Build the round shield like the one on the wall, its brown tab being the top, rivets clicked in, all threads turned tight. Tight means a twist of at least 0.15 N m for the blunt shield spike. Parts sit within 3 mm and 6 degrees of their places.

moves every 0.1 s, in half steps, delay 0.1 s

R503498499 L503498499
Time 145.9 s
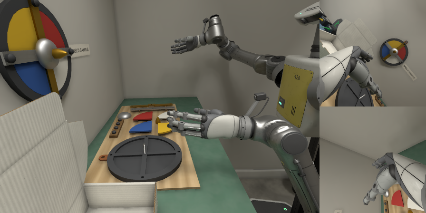C520 R520504524401505487490539592103t509490633i525612635m507613635r489613631e618520571 L515550374432498573573509568104t509510633i525388635m506387635r489387631e608624320

B501501504
B504502515
B508505531
B511508546
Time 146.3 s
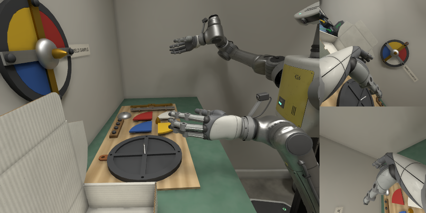C520 R517504520401505484488539591103t509490633i525612635m507613635r489613631e615520570 L516550370430498571571509570104t509510633i525388635m506387635r489387631e609624319

B514510559
B517511568
B518513573
B518513575
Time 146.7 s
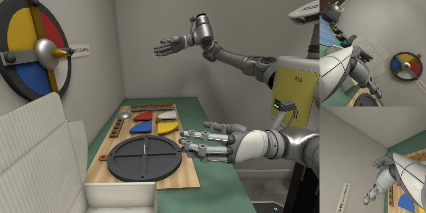C520 R495504490406505468472539588103t509490633i525612635m507613635r489613631e585520558 L519550342419498558558509581104t509510633i525388635m506387635r489387631e619624309

B518513573
B517511567
B514510558
B511508546
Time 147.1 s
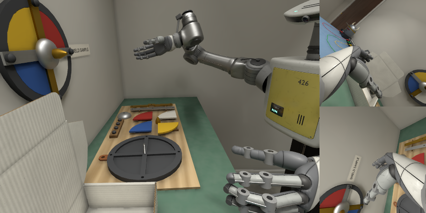C520 R476504451414505449455539581103t509490633i525612635m507613635r489613631e551520535 L530550311409498541540509591104t509510633i525388635m506387635r489387631e635624299

B508505532
B504502516
hold
hold
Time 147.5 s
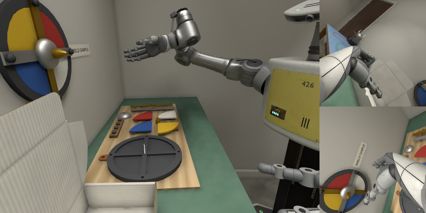C520 R471504435418505443449539577103t509490633i525612635m507613635r489613631e536520522 L536550299406498533533509594104t509510633i525388635m506387635r489387631e644624295

hold
hold
hold
hold
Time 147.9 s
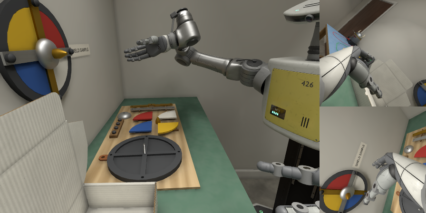C520 R471504436418505443449539577103t509490633i525612635m507613635r489613631e536520522 L536550300406498534533509594104t509510633i525388635m506387635r489387631e643624296

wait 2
Ri499500500m500496500
Ri497500500m499475496r499483501
Ri494500500m499446477r499454491
Ri493500499m500444458r500434460
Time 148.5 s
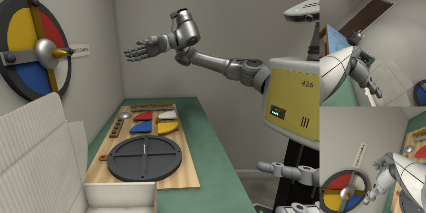C520 R471504436418505443449539577097t509490633i523612635m506595633r488602632e536520522 L536550300406498534533509594104t509510633i525388635m506387635r489387631e643624296

Rm501466454r501452443
Rm501488473r502480453
Rm501497490
Rm500498494r501500494
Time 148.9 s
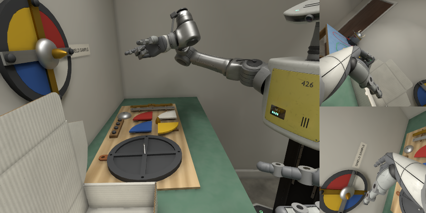C520 R471504436418505443449539577074t509490633i517612634m506548586r489543575e536520522 L536550300406498534533509594104t509510633i525388635m506387635r489387631e643624296

Rr500500498
hold
Rm500500499
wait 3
R500516517503500492500
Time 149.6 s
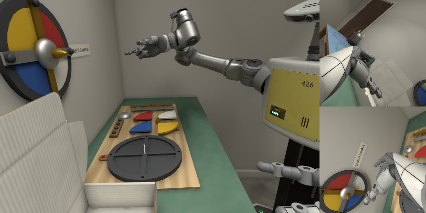C520 R471504436418505443449539577073t509490633i517612634m507547580r489544571e536520522 L536550300406498534533509594104t509510633i525388635m506387635r489387631e643624296

R498534535508500484500
R500550553512500477500
R502558562514502471500
R502564566515502469500
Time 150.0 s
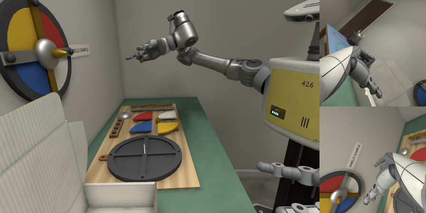C520 R471511442419516443453540579073t509490633i517612634m507547580r489544571e541520527 L536550300406498534533509594104t509510633i525388635m506387635r489387631e643624296

R502568566518500468500
R504570567519498469500
R504568567519498469500
R505568565521498469500
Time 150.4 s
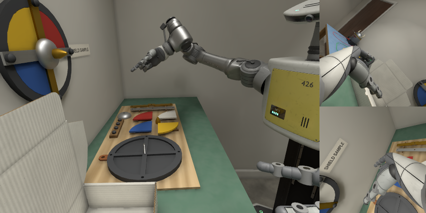C520 R471526456425540447462540584073t509490633i517612634m507547580r489544571e551519535 L536550300406498534533509594104t509510633i525388635m506387635r489387631e643624296

R505568565521500469500
R503570565523500470500
R501572564524498473500
R500572561524498473500
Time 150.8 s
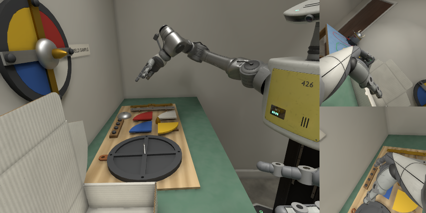C520 R472542470437562454469534589073t509490633i517612634m507547580r489544571e558518540 L536550300406498534533509594104t509510633i525388635m506387635r489387631e643624296

R502574562526498473500
R502574562526498475500
R500574559528498476500
R500576559528498476500
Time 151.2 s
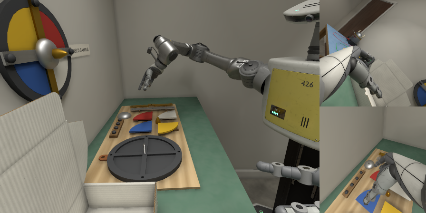C520 R472558483451580466473523593073t509490633i517612634m507547580r489544571e560519541 L536550300406498534533509594104t509510633i525388635m506387635r489387631e643624296

R501576558528498476500
R504572554527498478500
R506568551526498480500
R506558542523498483500
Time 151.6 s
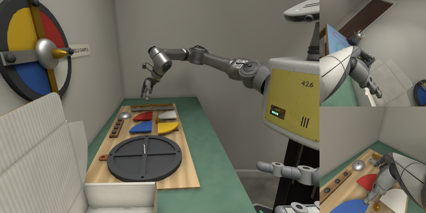C520 R473575496467592482474510596073t509490633i517612634m507547580r489544571e558523541 L536550300406498534533509594104t509510633i525388635m506387635r489387631e643624296

R505544534520498486500
R504522518
R502506505505500498500
hold
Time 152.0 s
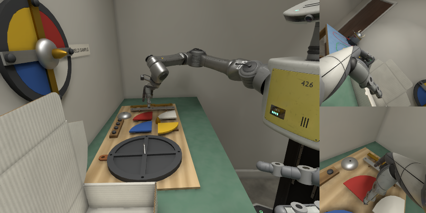C520 R474585504477597493473500596073t509490633i517612634m507547580r489544571e556526541 L536550300406498534533509594104t509510633i525388635m506387635r489387631e643624296

hold
hold
hold
R504496499
R505494498
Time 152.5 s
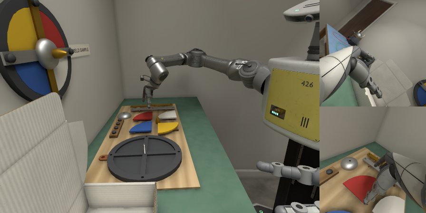C520 R474585504477597494473499596073t509490633i517612634m507547580r489544571e556527540 L536550300406498534533509594104t509510633i525388635m506387635r489387631e643624296

hold
hold
hold
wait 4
R495520496
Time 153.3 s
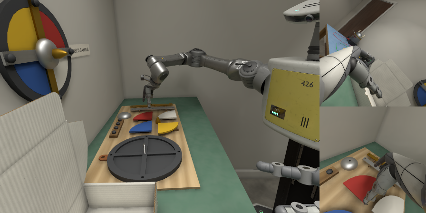C520 R474585504477597494473499596073t509490633i517612634m507547580r489544571e556526540 L536550300406498534533509594104t509510633i525388635m506387635r489387631e643624296

R489542496
R485554495
R485548495
R493530495
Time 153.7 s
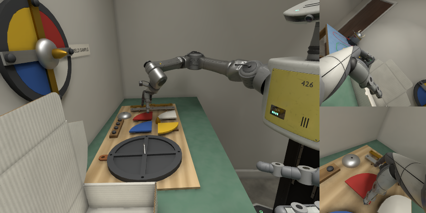C520 R471593503477597494473499596073t509490633i517612634m507547580r489544571e554530539 L536550300406498534533509594104t509510633i525388635m506387635r489387631e643624296

hold
hold
hold
hold
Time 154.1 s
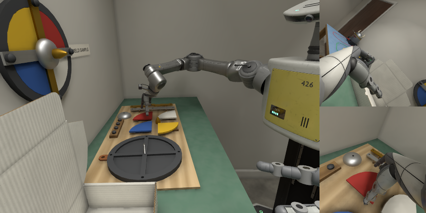C520 R471596503477597494473499596073t509490633i517612634m507547580r489544571e552532539 L536550300406498534533509594104t509510633i525388635m506387635r489387631e643624296

hold
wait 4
R500516500
R500534500
R502538501
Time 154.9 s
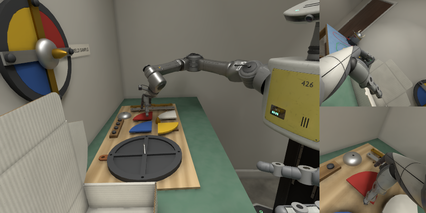C520 R470598503477597494473499596073t509490633i517612634m507547580r489544571e552533539 L536550300406498534533509594104t509510633i525388635m506387635r489387631e643624296

R503530499
R503516499499500502500
hold
hold
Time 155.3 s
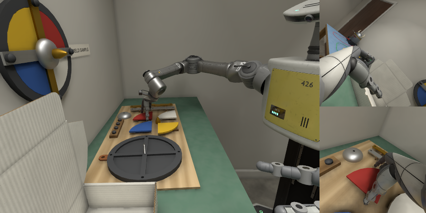C520 R470604503476597494473499596073t509490633i517612634m507547580r489544571e551536538 L536550300406498534533509594104t509510633i525388635m506387635r489387631e643624296

Rt501504501i500493502
Rt501507501i499490502
hold
Rt501504500i500498500
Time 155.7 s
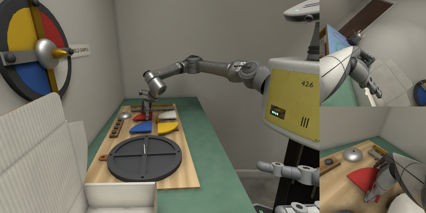C520 R470604503476597494473499596065t509494634i516605636m507547580r489544571e552536538 L536550300406498534533509594104t509510633i525388635m506387635r489387631e643624296

Rt500503501i501497501m500500499
Rt500507502i501493502m500500497r500500497
Rt499506502m500500496
Rt500507501i500493501r500500497
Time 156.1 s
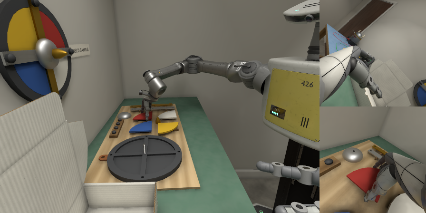C520 R470604503476597494473499596064t510495634i517604636m507547578r489544570e552536538 L536550300406498534533509594104t509510633i525388635m506387635r489387631e643624296

Rt500507501m500500497r500500497
Rt500507501m500500497r500500497
Rt499506501i499494501m500500497r500500497
R503494499t499506501m500500497r500501497
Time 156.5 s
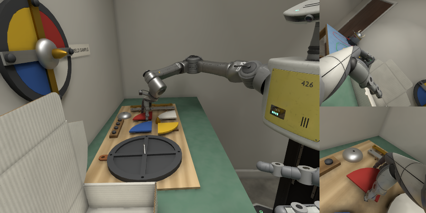C520 R470604503476597494473499596062t510496634i517603636m507547574r489544566e551536538 L536550300406498534533509594104t509510633i525388635m506387635r489387631e643624296

R503482499t500506501m500500497r500501497
R503468499t499506501m500500497
R503460499t499506501m500501498r500501498
R501454498t499506501
